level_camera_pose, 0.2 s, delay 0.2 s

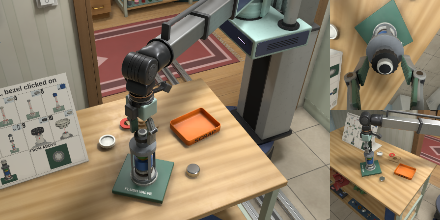R -56 815 823, 0 100 0, 73 0 -69, 58. Camera 1021, 1 66 75, 100 -1 0
R486704456500600500573500431058

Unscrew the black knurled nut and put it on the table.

R486704456500600500511500401058
